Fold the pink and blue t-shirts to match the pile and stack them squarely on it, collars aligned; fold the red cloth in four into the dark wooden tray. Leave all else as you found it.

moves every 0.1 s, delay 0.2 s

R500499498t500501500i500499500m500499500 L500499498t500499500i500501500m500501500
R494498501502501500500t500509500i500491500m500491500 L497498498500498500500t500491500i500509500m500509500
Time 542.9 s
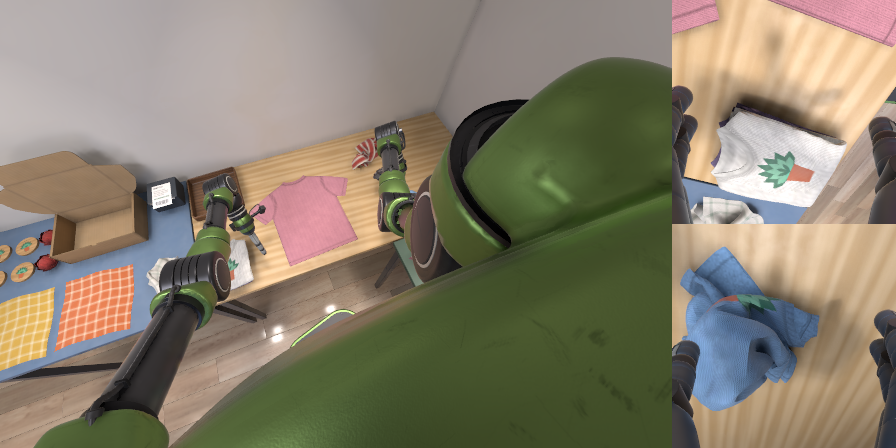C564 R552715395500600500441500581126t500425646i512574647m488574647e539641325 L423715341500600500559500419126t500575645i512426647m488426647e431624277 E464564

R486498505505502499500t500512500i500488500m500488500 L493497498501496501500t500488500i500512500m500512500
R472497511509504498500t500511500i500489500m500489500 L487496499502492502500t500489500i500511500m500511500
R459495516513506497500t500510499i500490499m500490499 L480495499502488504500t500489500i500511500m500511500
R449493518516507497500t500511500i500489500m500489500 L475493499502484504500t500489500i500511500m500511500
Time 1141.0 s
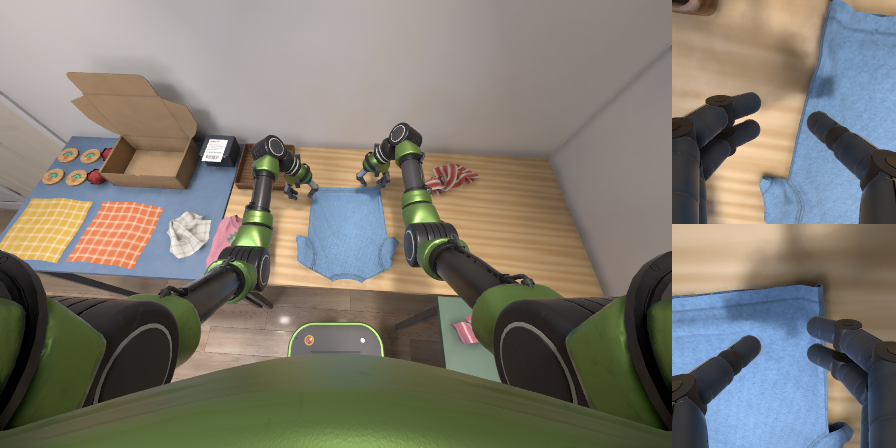C563 R530695391500600500600500500034t500474645i512525646m488525646e553634304 L468694376500600500600500501034t500526646i512475646m488475647e446642291 E500563

R433498498 L497499443
R433499497 L497500443
R434501497 L497501444
R437502497 L498502445
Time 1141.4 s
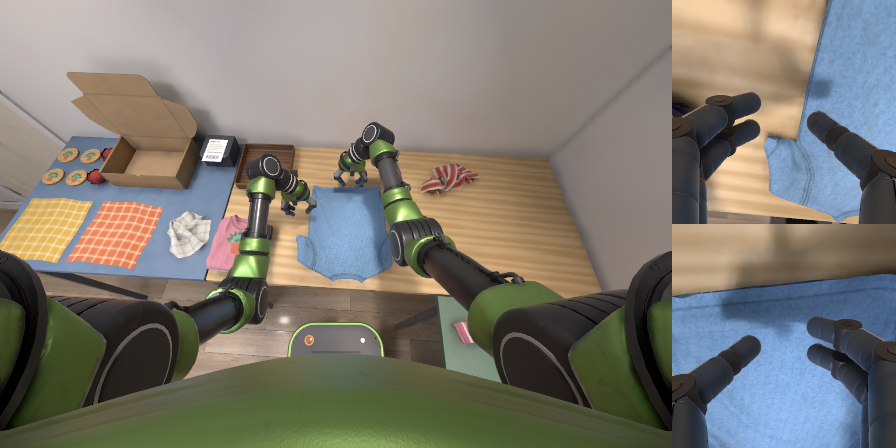C563 R509694390500600500600500500034t500474645i512525646m488525646e544633305 L467694359500600500600500501034t500526646i512475646m488475647e445650275 E500563

R441504497 L498504449
R446505497 L498505453
R453506497 L498506459
R460505498 L498506466
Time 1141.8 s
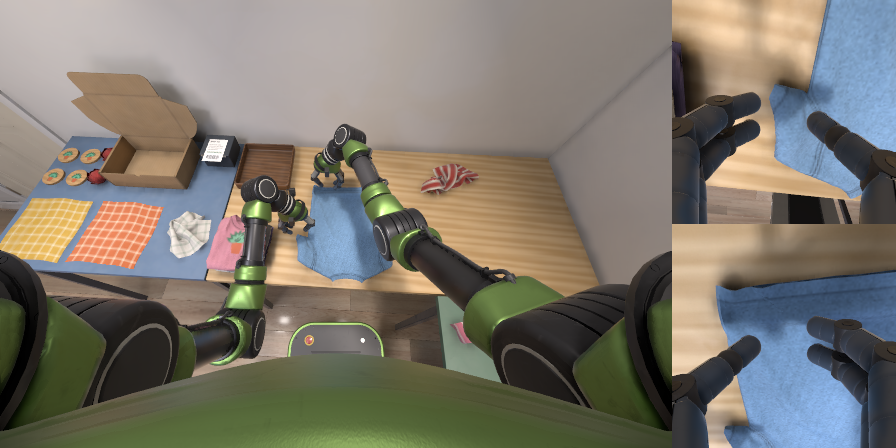C563 R489695390500600500600500500034t500474645i512525646m488525646e535628308 L466695342500600500600500501034t500526646i512475646m488475647e445654259 E500563

R470504498 L499505474
R480503498 L500504482
R490502499 L500502489
R496500499
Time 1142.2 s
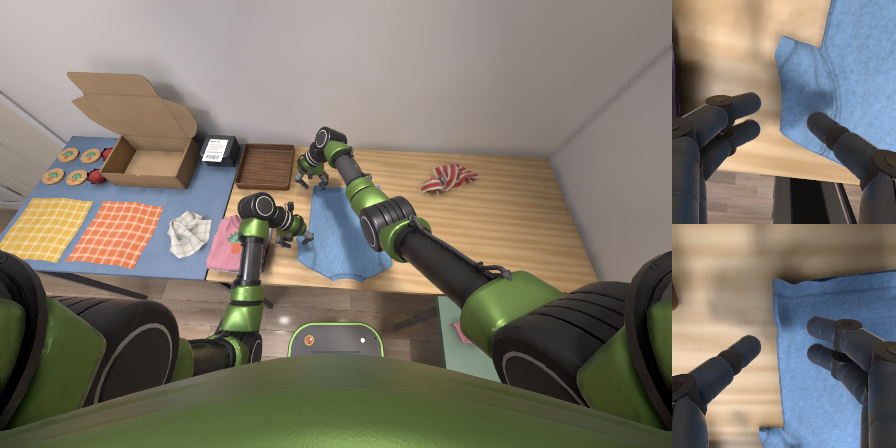C563 R477697390500600500600500500034t500474645i512525646m488525646e527622311 L466697332500600500600500501034t500526646i512475646m488475647e444655247 E500563

R499499499500500500500
hold
hold
hold
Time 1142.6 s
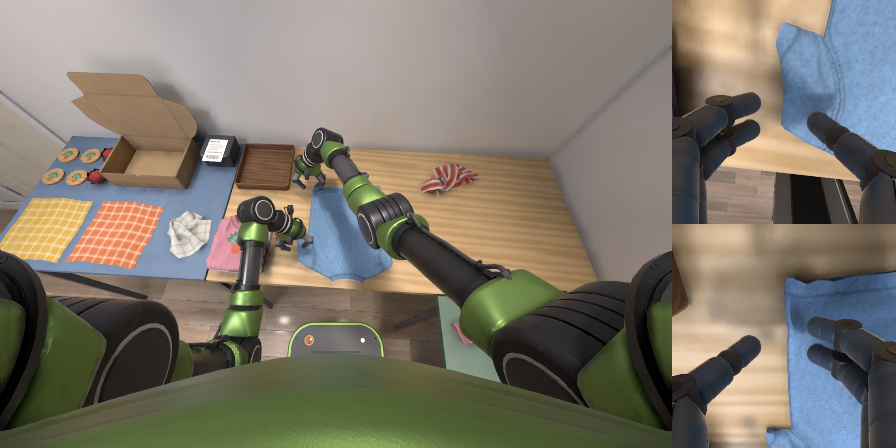C563 R475697390500600500600500500034t500474645i512525646m488525646e526620312 L466697330500600499600500501034t500526646i512475646m488475647e444655244 E500563

R501501498 L501502499
R501507498e500507501 L501508499e500508502
R501515498e500514501 L501515499e500516502
R501519499e500519501 L501518499e500521502
R501515499e500515501 L501514500e500517502
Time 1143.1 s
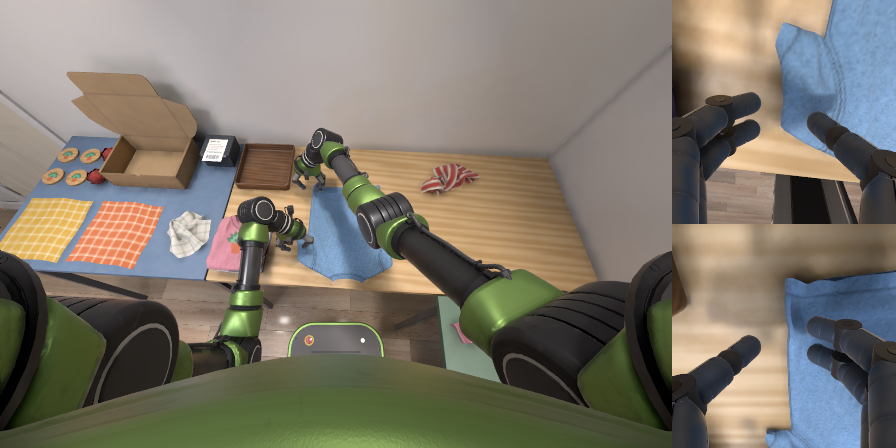C563 R475698389500600500600500500034t500474645i512525646m488525646e526620312 L466698330500600499600500501034t500526646i512475646m488475647e444654244 E500563

hold
hold
hold
L500500498
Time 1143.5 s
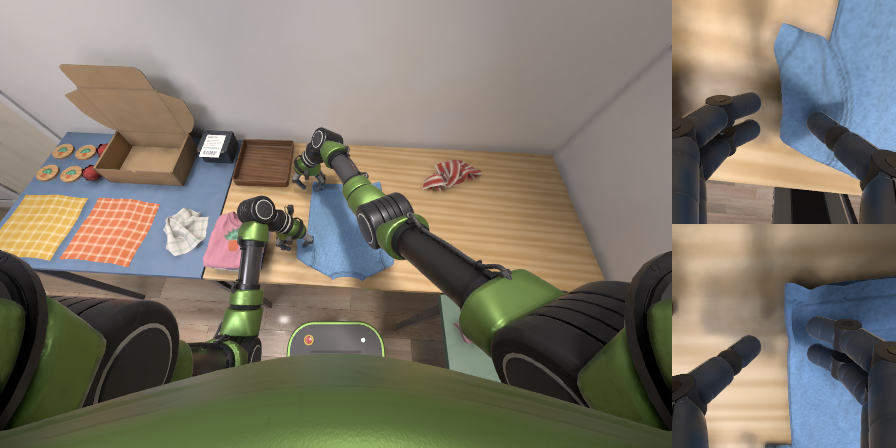C563 R475698389500600500600500500034t500474645i512525646m488525646e526620312 L466697330500600499600500501034t500526646i512475646m488475647e444655244 E500563

hold
L500500499
hold
R502502501 L501503500500501501500
R503505502 L501507499501503501500
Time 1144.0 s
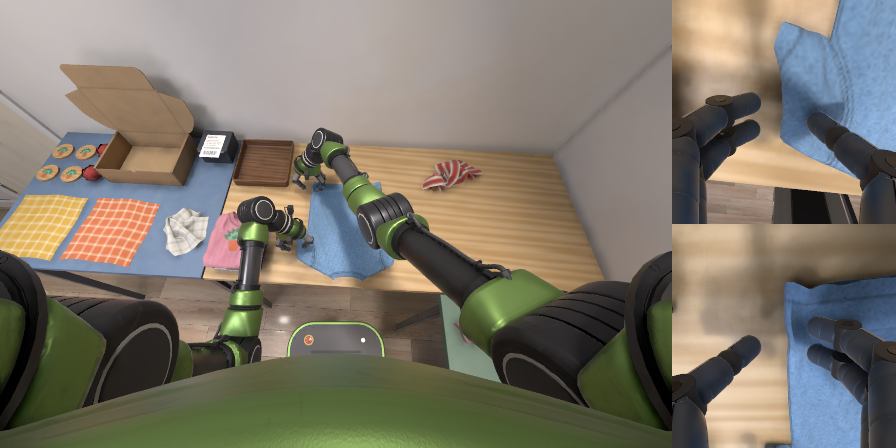C563 R475698389500600500600500500034t500474645i512525646m488525646e526620312 L466697330500600499600500501034t500526646i512475646m488475647e444655244 E500563

R504508504 L500510499
R504508504 L500511499501504500500
R504505503
hold
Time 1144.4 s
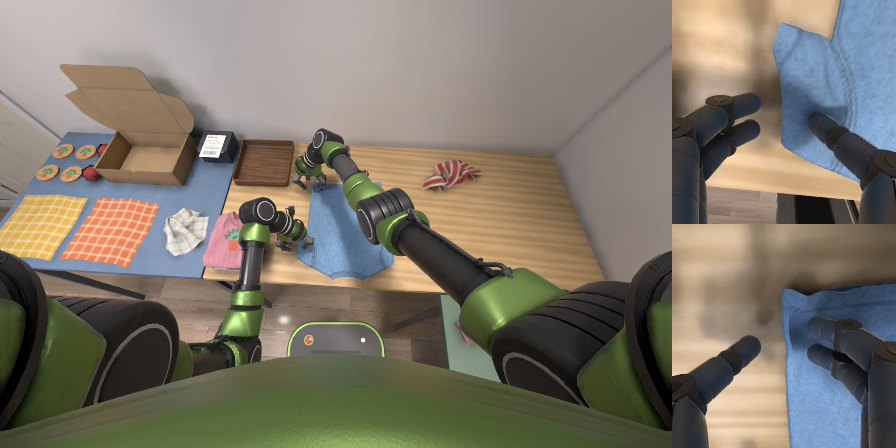C563 R475700391500600500600500500034t500474645i512525646m488525646e525618314 L466699330499600500600501498034t500526646i512475646m488475647e444655244 E500563

R502500499
hold
hold
hold
hold
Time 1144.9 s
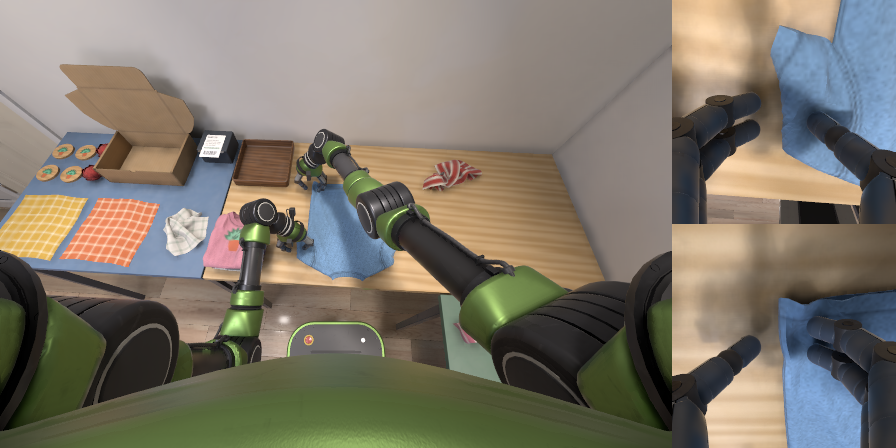C563 R476701391500600500600500500034t500474645i512525646m488525646e525616316 L466701330500600500600500496034t500526646i512475646m488475647e444655244 E500563

R502498498
hold
hold
hold
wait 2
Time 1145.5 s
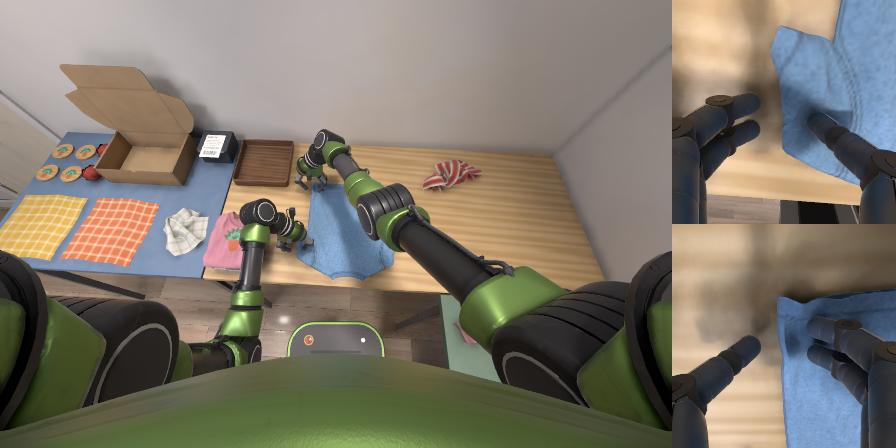C563 R476701391500600500600500500034t500474645i512525646m488525646e525616315 L466701330500600500600500496034t500526646i512475646m488475647e444655244 E500563

R501500498 L501501499
R501501498 L501502499
R501502498 L501503499
R500502499 L500502499
R500502499 L500502499
R500502499 L500502499
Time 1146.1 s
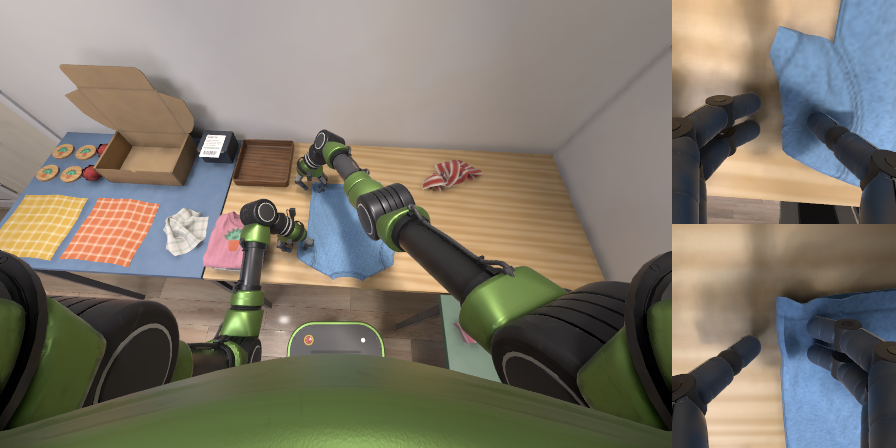C563 R476701391500600500600500500034t500474645i512525646m488525646e525616316 L466701330500600500600500496034t500526646i512475646m488475647e444655244 E500563

R501502498
R501502498
hold
hold
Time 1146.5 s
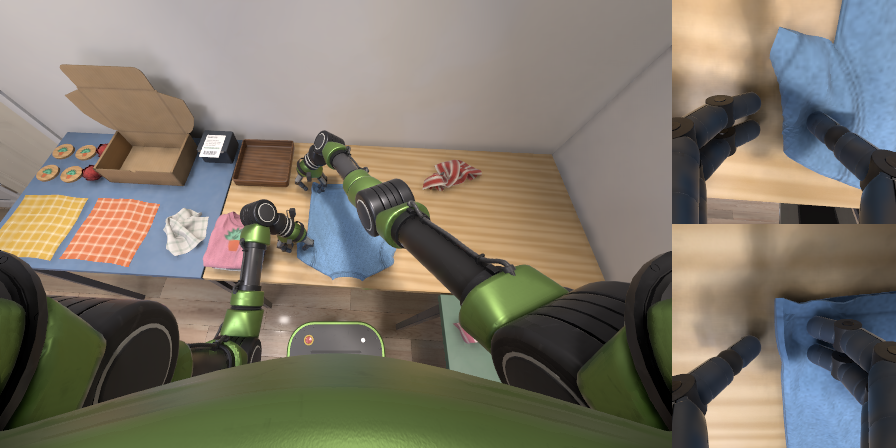C563 R476702391500600500600500500034t500474645i512525646m488525646e525614317 L466702330500600500600500496034t500526646i512475646m488475647e444655244 E500563

R501501498 L500502499
hold
hold
R501501498500500501500i500500501m500501501
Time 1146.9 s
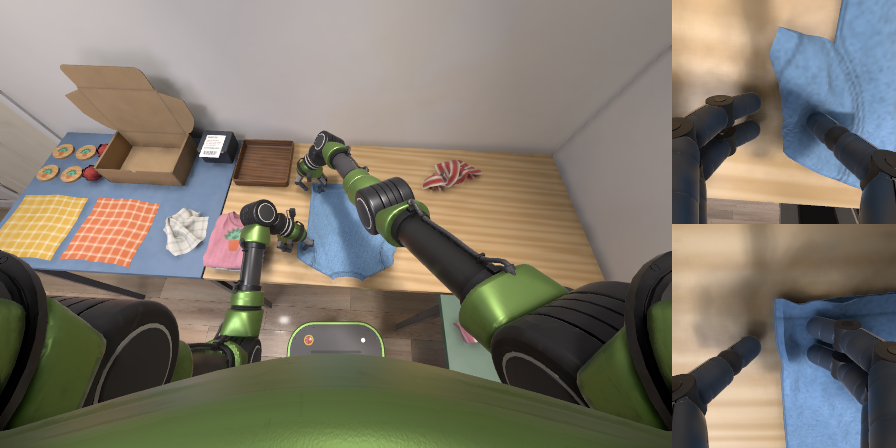C563 R476703391501600500600499500034t500474645i512525646m488525646e524613318 L466702330500600500600500496034t500526645i512475646m488475647e444655244 E500563

Lt500501500
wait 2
Rt500504500i500495500m500495500 L501501499t500496500i500504500m500505500
R502501498 L502501499
R503501498t500504500i500495500m500495500 L503501499i500504500m500505500
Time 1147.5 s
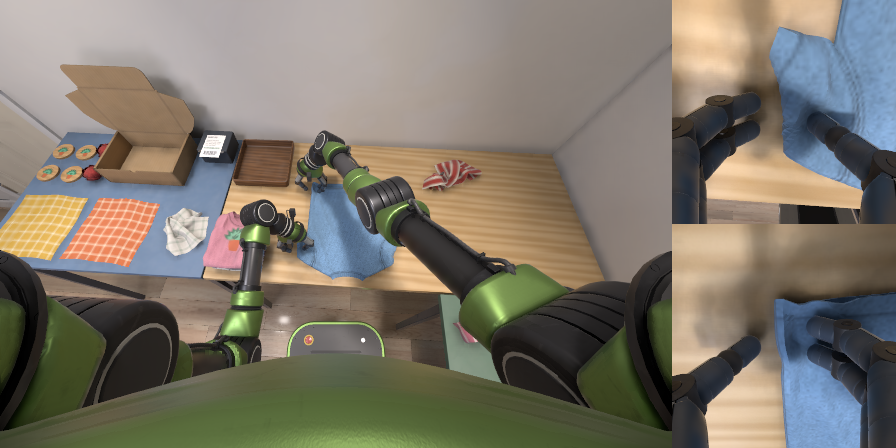C563 R476703392500600500600500500034t500474645i512525647m488525647e524613318 L466702330500600500600500496034t500526645i512475646m488475647e444655245 E500563

R503501497t500504500i500495500m500495500 L503501499t500496500i500504500m500505500
R503501497t500504500i500495500m500495500 L503501499i500504500m500505500
R503501497t500504500i500495500m500495500 L503501499t500496500i500504500m500505500
R504501498t500504500i500495500m500495500 L503501499t500497501i500504500m500505500
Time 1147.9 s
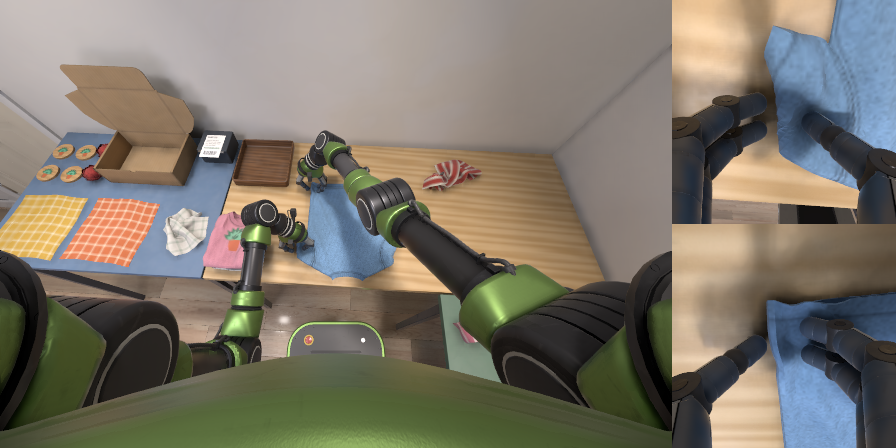C563 R476703392500600500600500500023t500479645i512519647m488519647e525614317 L466702330500600500600500496024t500521645i512480646m488481647e444655244 E500563

R504501498t500504500i500495500m500495500 L504501499t500497501i500504500m500505500
R504501498t500504500i500495500m500495500 L504501499t500496500i500504500m500505500
Rt500504500i500496500m500496500 L504502499t500496500i500504500m500505500
R503502497t500504500i500496500m500496500 L503502499t500496500i500504500m500505500
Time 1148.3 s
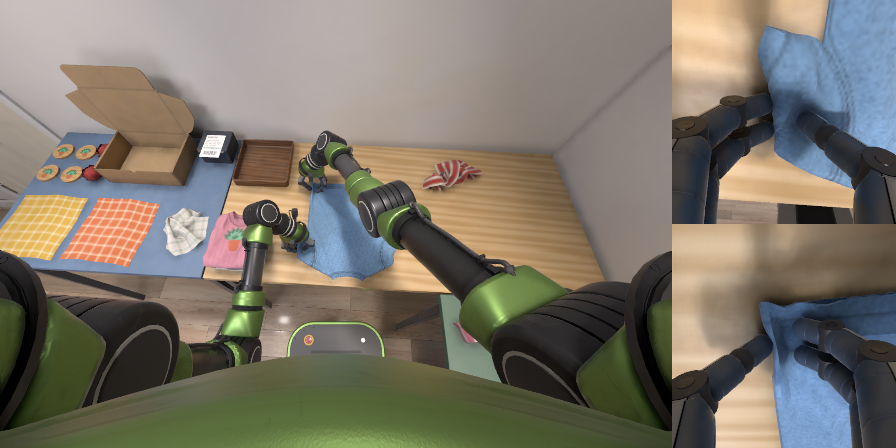C563 R477703392500600500600500500013t500484645i512514646m488514646e526615317 L468702330500600500600500496015t500517645i512484646m488486647e444655245 E500563

R503502497t500504500i500496500m500496500 L503502499t500496501i500504500m500505500
R503502497t500504500i500496500m500496500 Li500505500m500505500
Rt500505500i500496500m500496500 L502502499t500496501i500505500m500506500
Rt500505500i500496500m500496500 Lt500495500i500505500m500506500
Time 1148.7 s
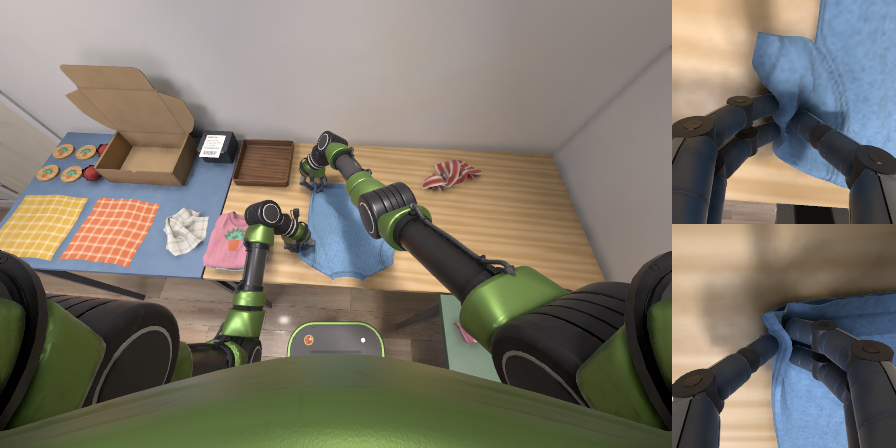C563 R478703392500600500600500500004t500488645i512509646m488509646e526616316 L469702330500600500600500496006t500513645i512488647m488492647e444655245 E500563

R501501498t500505500i500496501m500496501 L500502500t500495500i500505500m500506499
Rt500505500i500496501m500496501 Lt500501500i500505500m500506499
R501502498t500506499i500495500m500495500 Li500506500
Rt500503499i500498499m500498499 Li500507500
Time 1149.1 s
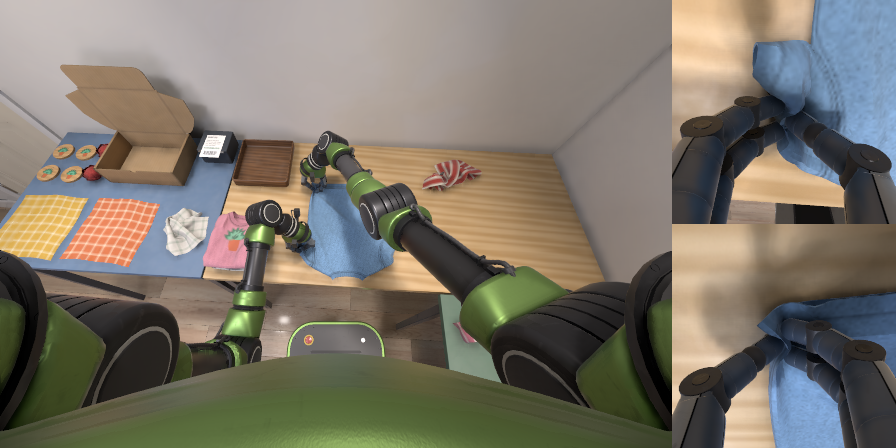C563 R478703392500600500600500500000t500491646i512506647m488506647e526617316 L469702330500600500600500496000t500510646i512492647m488495648e444655245 E500563

Rt500515493i500489495m500489495 L500502499t500493498i500505498m500506497
Rt500525485i500481490m500481490 Lt500482492i500512493m500515492
Rt500532479i500475486m500475486 Lt500472484i500520487m500523486
Lt500470482i500522486m500525485
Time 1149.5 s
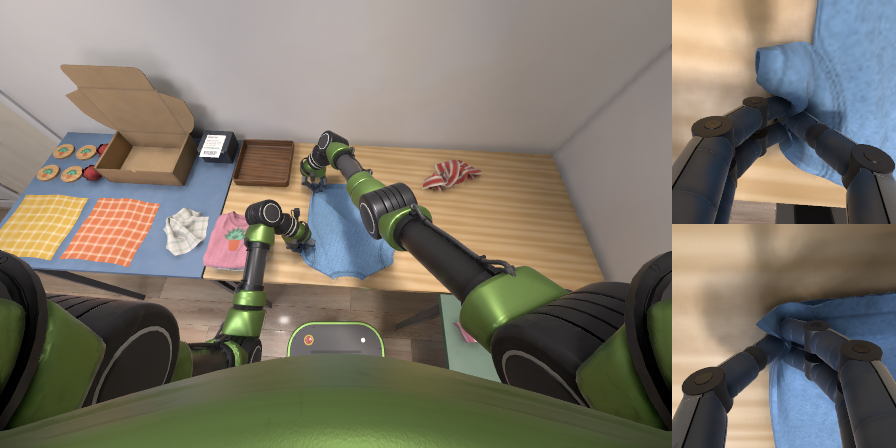C563 R479702392500600500600500500000t500492646i512505647m488505647e526616317 L469702330500600500600500496000t500511645i512497648m488497648e444655245 E500563

L500501499t500471482
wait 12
R500500497 L500497500
R500498497 L501492500500500499500
R501495497 L503486500500500498500
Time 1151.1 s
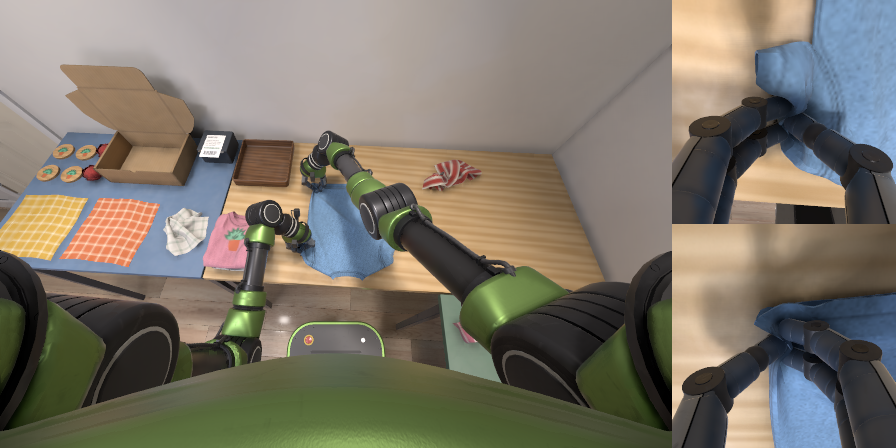C563 R479703392500600500600500500000t500493646i512505647m488504646e526617316 L469702330500600500600500496000t500509645i512497646m488497647e444655245 E500563

R502491497 L505481499500500497500
R503489497 L507479498500500497500
R504488498 L509479498500499496500
R505488498500500499500 L512480499500499495500
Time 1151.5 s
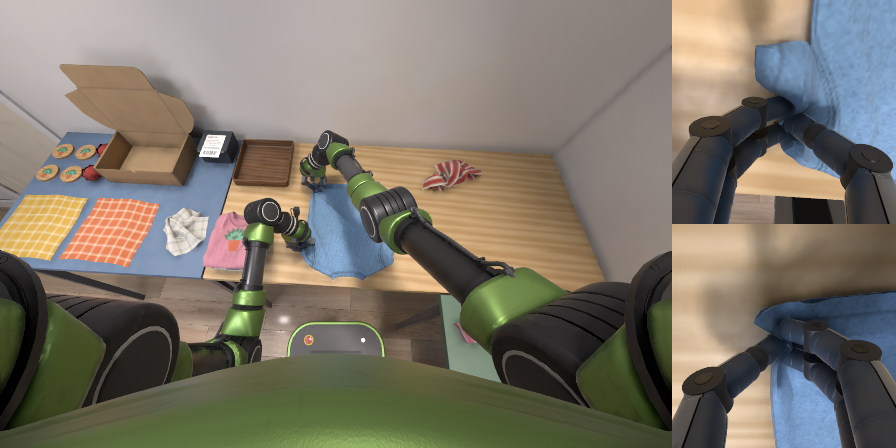C563 R479702391500600500600500500000t500493646i512505647m488504646e527619314 L470699330501600500600499496000t500509645i512497646m488498647e444655245 E500563

R507489498 L514481499499499494500
R508489498 L517483499499499494500
R510490499 L518485499500499494500
R511491499 L520487499500499494500
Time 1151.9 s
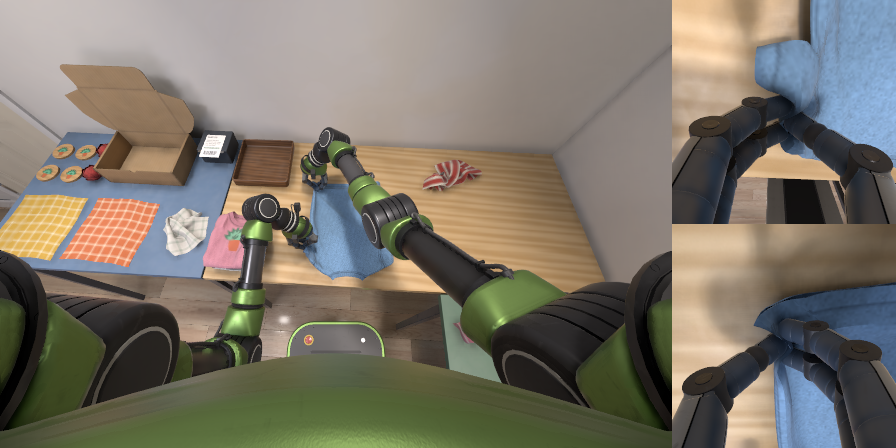C563 R480698391500600500600500500000t500493646i512505647m488504646e528622312 L473692330507600500600493497000t500509645i512497646m488498647e444655246 E500563

R512493499t500530480 L521489499500499493500
R513494499 L522491499500499493500
R513495499 L523493500500498493500
R514497499 L523496500500498493500
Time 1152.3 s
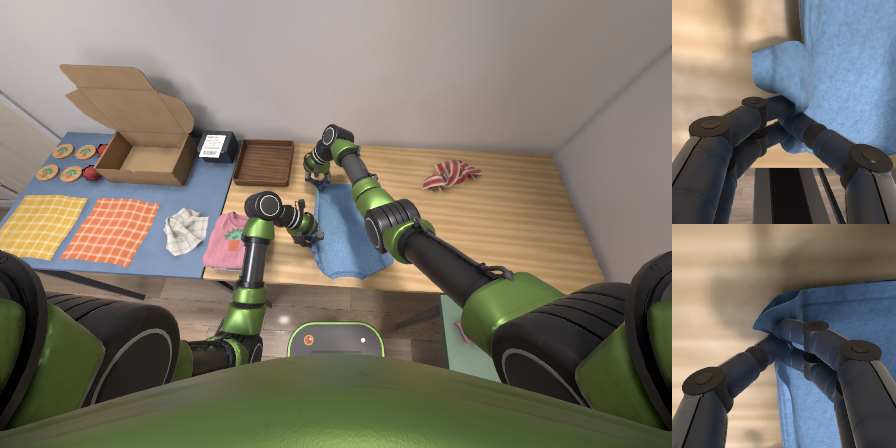C563 R483695391501600500600499500000t500494646i512505647m488504646e530624311 L479688330513599500599487498000t500509645i512497646m488498647e444655246 E500563

R513499498 L523500500500498492500
R514501499 L522504499500499492500
R513502499 L522507499499499492500
R513504499 L521509499500499493500
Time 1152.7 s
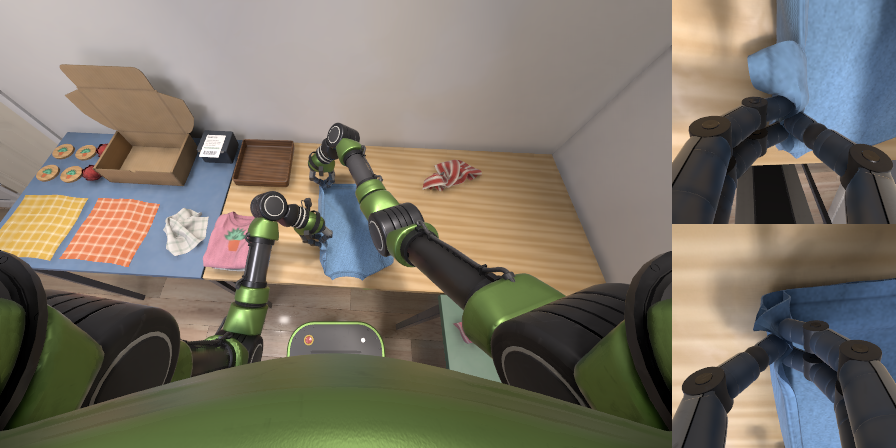C563 R487694391501600500600499500000t500494646i512505647m488504646e533626310 L487686330521598500598479500000t500509645i512497646m488498647e444655246 E500563

R511505499 L520511499500498494500
R510506498 L518514499500498494500
R509507498 L516517499500498495500
R508508499 L514519499500499496500
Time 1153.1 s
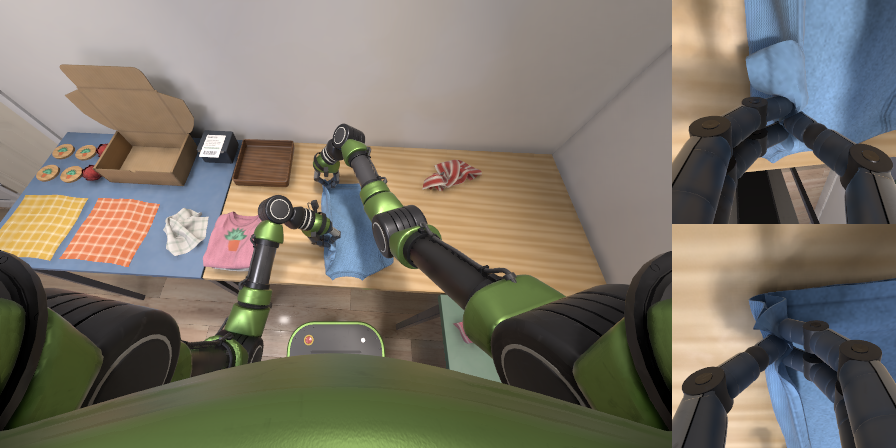C563 R491696391501600500600499500000t500494646i512505647m488504646e534627309 L494689330529596500596471502000t500509645i512497646m488498647e444655246 E500563

R506509499 L511519498500499497500
R504508499 L508517499
R503507499 L505514499
L503509499
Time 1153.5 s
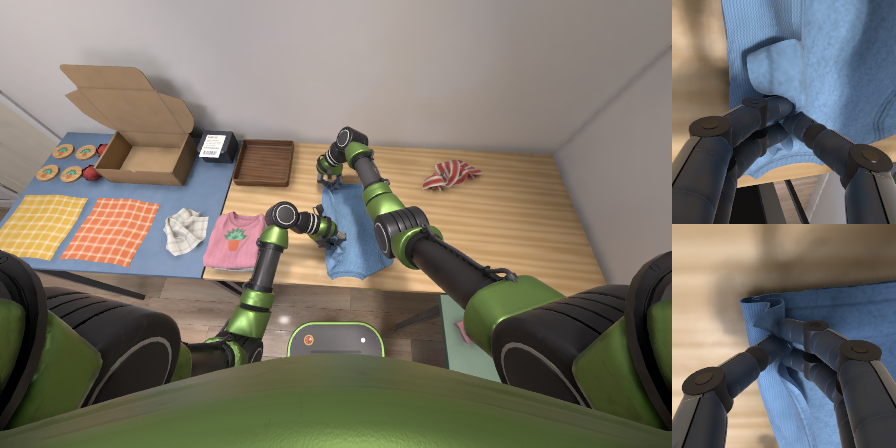C563 R494698391501600500600499500000t500494646i512505647m488504646e536628309 L498695330533594500594467503000t500509645i512497646m488498647e444655245 E500563

R501502499
hold
L500500499
hold
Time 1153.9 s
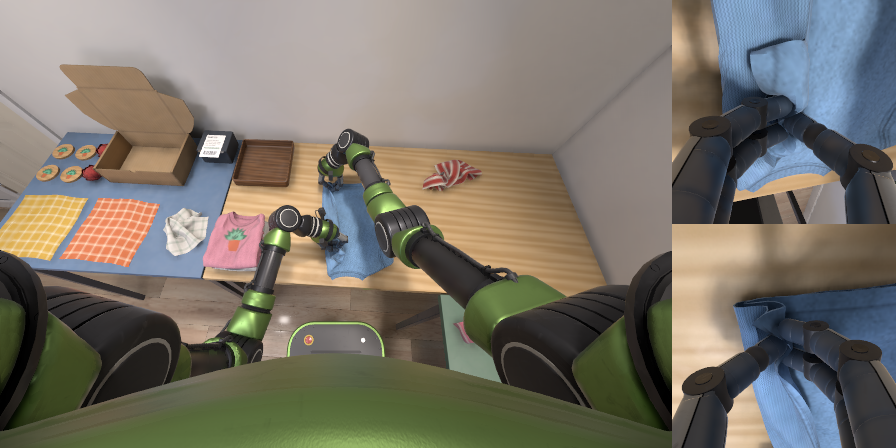C563 R494700391501600500600499500000t500494646i512505647m488504646e536627309 L500699330534594500594466504000t500509645i512497646m488498647e444655245 E500563

R500499499
hold
hold
R499499500
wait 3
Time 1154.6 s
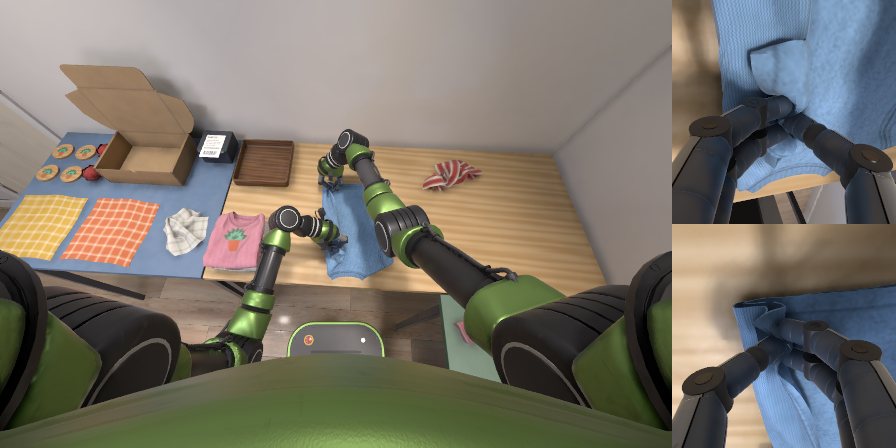C563 R494700391501600500600499500000t500494646i512505647m488504646e536627309 L500699330534594500594466504000t500509645i512497646m488498647e444655245 E500563

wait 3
R501498499 L499494499
R502497499500500501500 L498488499500500501500
R503496499 L495480499500500502500
R503495499 L491476498500501504500
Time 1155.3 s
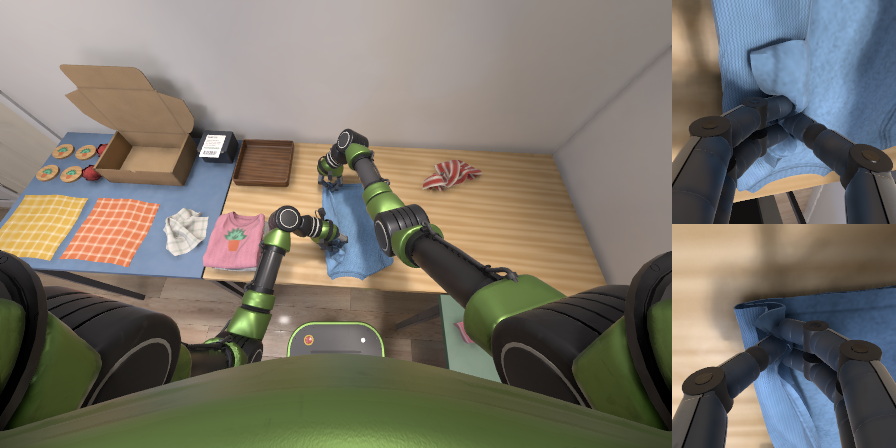C563 R494700391501600500600499500000t500494646i512505647m488504646e535627310 L499698330534594500594466504000t500509645i512497646m488498647e444655245 E500563

R503495499 L486475498500501505500
L482476498500502506500
R502497499 L477479498500502507500
L473482498501502508500
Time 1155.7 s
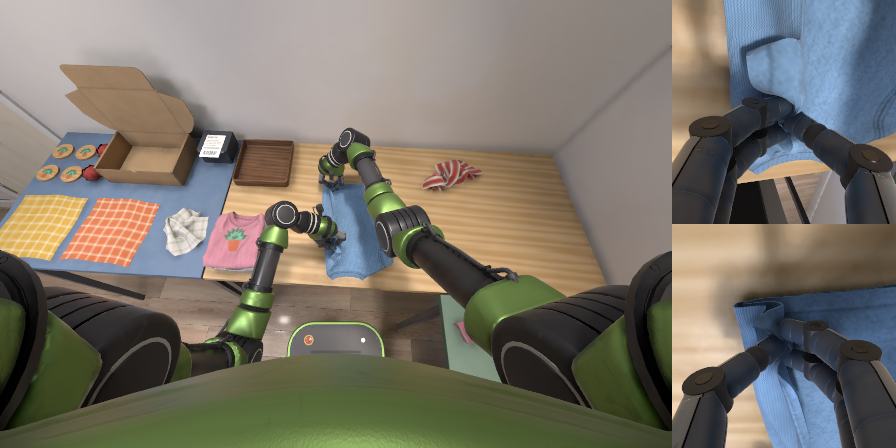C563 R495699391500600500600500500000t500494646i512505647m488504646e536627309 L497692330531595500595469503000t500509645i512497646m488498647e444655245 E500563

R502498499 L471487498501502508500
L470493498500502508500
R502498499 L470500498500502508500
R502499499 L470506499500502508500
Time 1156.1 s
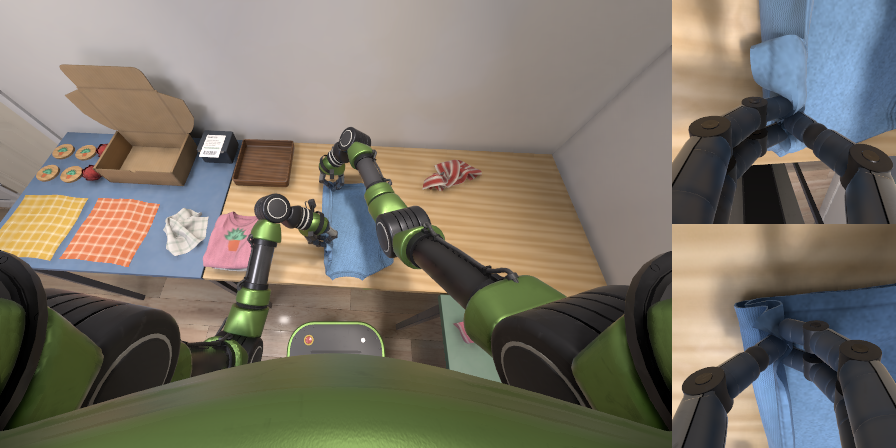C563 R495699391500600500600500500000t500494646i512505647m488504646e536628309 L489686329523597500597477501000t500509644i512497646m488498647e444655246 E500563

R502499499 L471511499500502508500t500472483
R502500499 L474514499500503507500
L479514499500502506500
R502500499 L485513499500502505500
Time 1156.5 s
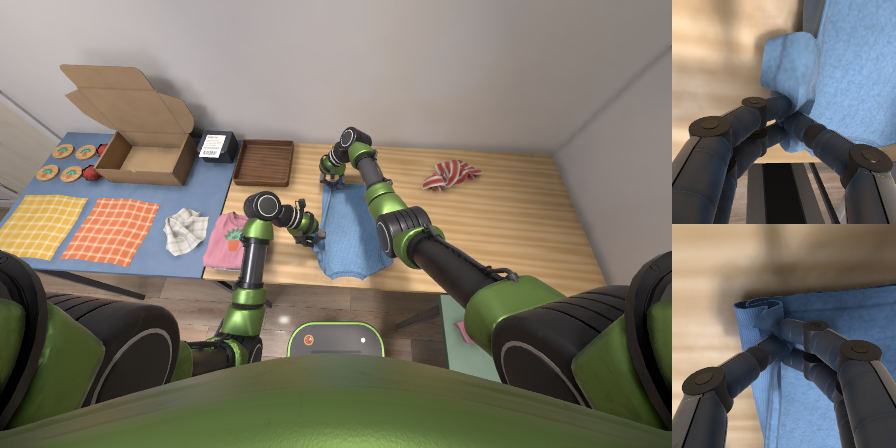C563 R496699391500600500600500500000t500494646i512505647m488504646e537628309 L479687329515599500599485499000t500509644i512497646m488498647e444655246 E500563

L491509499
hold
hold
hold
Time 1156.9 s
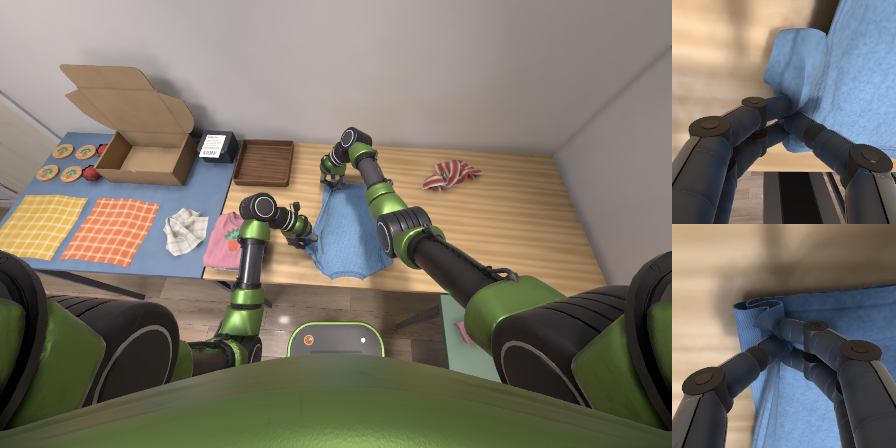C563 R496699391500600500600500500000t500494646i512505647m488504646e537628309 L473691329510600499599490497000t500509644i512497646m488498647e444655245 E500563

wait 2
L501499499
L504496499
L507493498501499499500
L513490497501499498500
L517489496501499496500
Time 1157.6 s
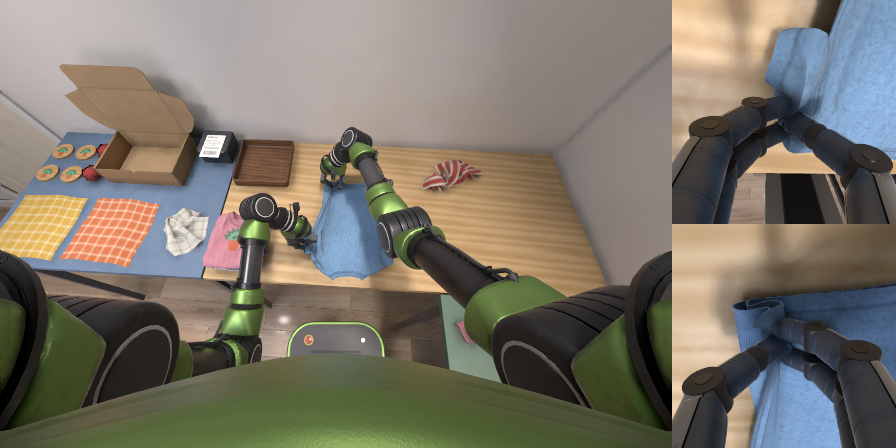C563 R496699391500600500600500500000t500494646i512505647m488504646e537628309 L473692329509600499600491496000t500509644i512497646m488498647e444655245 E500563

R501499499 L522490496500500494500
L524491496500500493500
R501500499 L525494496500501492500
R501500499 L526497496501502491500
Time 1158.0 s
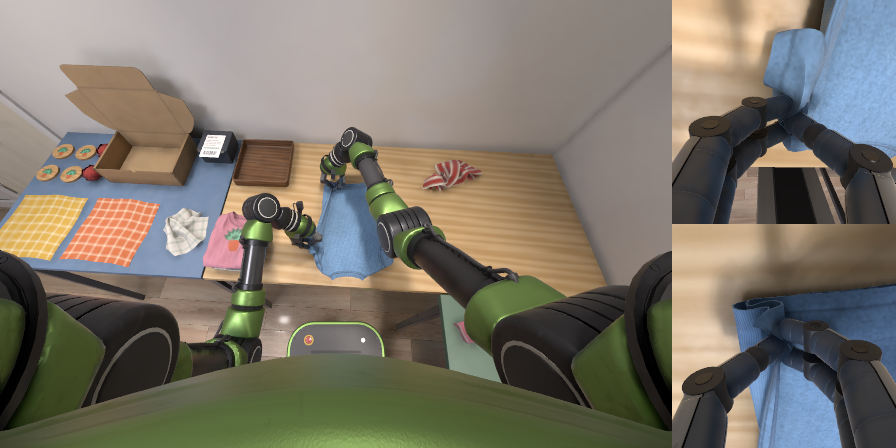C563 R496699391500600500600500500000t500494646i512505647m488504646e537628309 L477689328512599500599488497000t500509644i512497646m488498647e444655245 E500563

R502500499 L525503496501503490500
R502500499 L525508497501503490500
L523513497501503491500
R501500499 L521516497501503492500
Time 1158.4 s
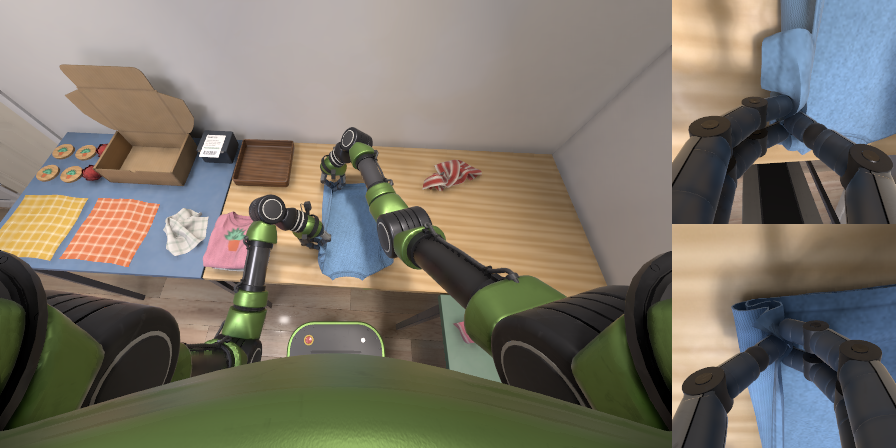C563 R496699391500600500600500500000t500494646i512505647m488504646e537628309 L486688327521598501598479495000t500509644i512497646m488498647e444655244 E500563

R501500499 L517519498501502493500
R502501499 L514521498501502494500
L510520498
L506516498
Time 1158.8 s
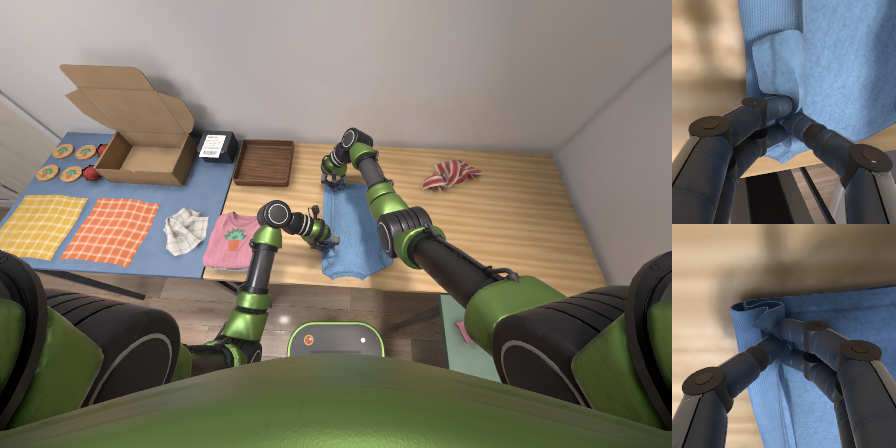C563 R497699391500600500600500500000t500494646i512505647m488504646e537628309 L493692327530595500595470492000t500509644i512497646m488498647e444655243 E500563

L503510499
hold
hold
hold
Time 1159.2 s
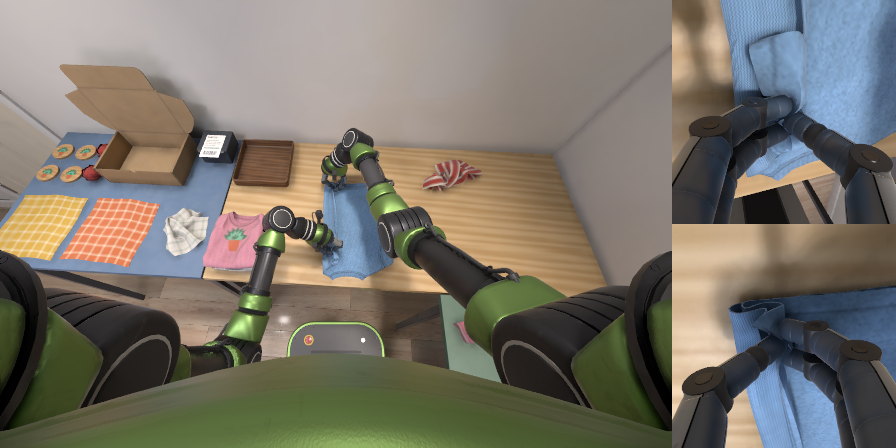C563 R497700391500600500600500500000t500494646i512505647m488504646e537628309 L495698327533594500594467491000t500509644i512497646m488498647e444655243 E500563

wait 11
Rt500525484i500480489m500481489 L500500499499500500500t500476486i500517490m500519488
R501499498t500508494i500496496m500497496 L501501498499500499500t500492495i500501496m500503495
R502499498t500488499i500513500m500514500 Lt500510500i500485500m500485499
R503499499t500483500i500518500m500517500 L502501499t500516502i500481501m500480500
R504499499t500480501i500520501m500521501 L503501499t500519502i500480501m500479500
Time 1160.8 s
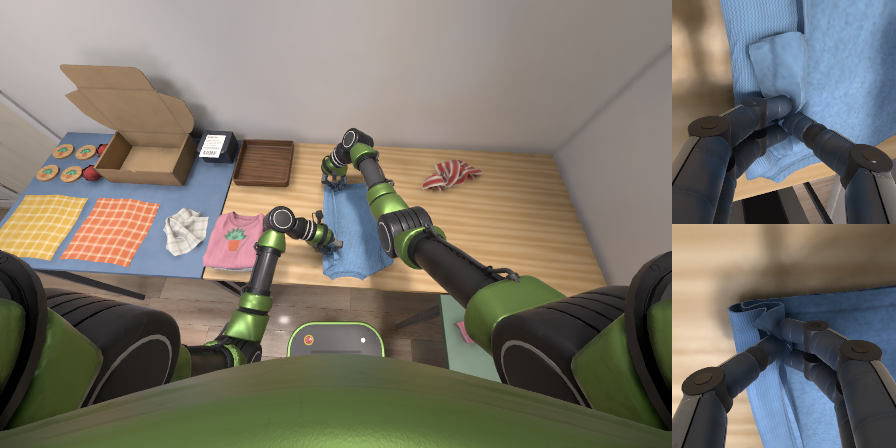C563 R497700391500600500600500500000t500493645i512505646m488504646e537628309 L496699327534594500594466491000t500508644i512496646m488497647e444655243 E500563

R504500499t500489501i500511501m500512501 L505500499t500511502i500489501m500488501
R505500499t500496500i500504500m500505500 L505500499t500503500i500496500m500496500
R505499499t500501500 L505499499
R505499498m500499500 L505499500
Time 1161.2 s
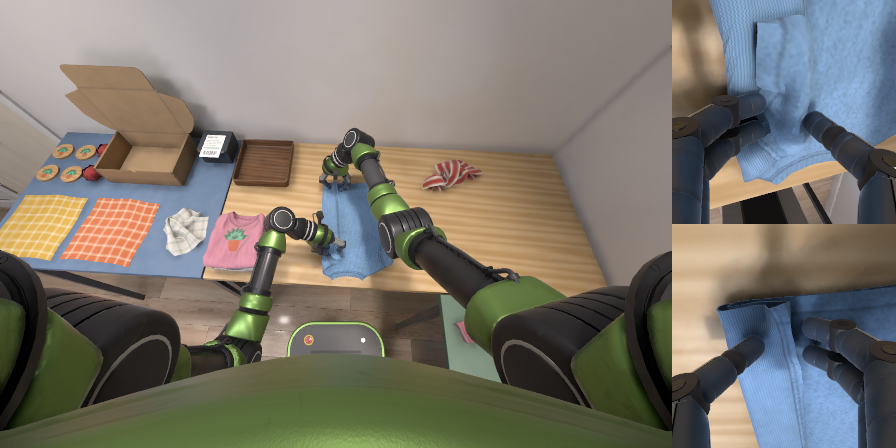C563 R498700391500600500600500500031t500475645i512523647m488523646e538628309 L496699327534594500594466491031t500525645i512477646m488477646e444655243 E500563

R505499498 L506499500
R505499498 L507500500
R506498499 L509500501
R508498499 L512500501
